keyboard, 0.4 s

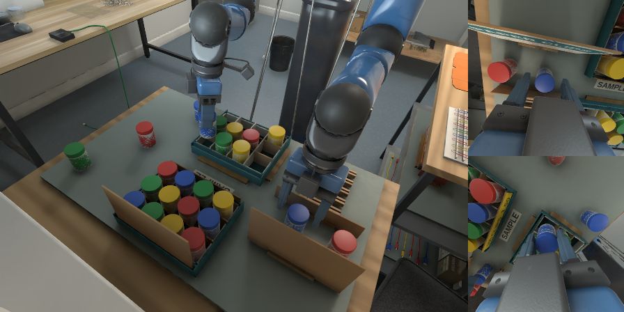R -57 420 528, -9 100 -2, -23 0 97, 43. L 145 449 282, -9 98 -15, -85 0 53, 62. Base. Camera 546, 3 73 69, 100 -4 0

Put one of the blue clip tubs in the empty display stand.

R> a1 f44 x4 L> f22
